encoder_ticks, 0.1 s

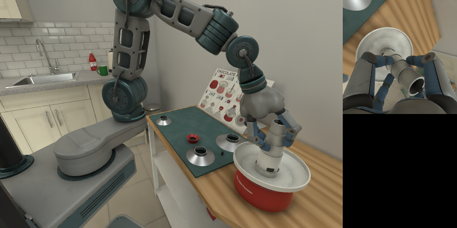R joints 11 64 8 117 2 28 47, 333 -467 201, 9 -46 -88, -56 -76 33, 49, tips 0 -34 157, 34 0 157, 0 34 157, -34 0 157. Torso joints 578. Base. Camera -130 -404 468, 78 45 -44, 49 -87 -3
2169,2772,2137,3375,2074,2363,2587,49,0,-34,157,34,0,157,0,34,157,-34,0,157,578,0,0,2048

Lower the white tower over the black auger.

2170,2771,2128,3369,2075,2378,2586,62,0,-43,157,44,0,157,0,44,157,-44,0,157,578,0,0,2048
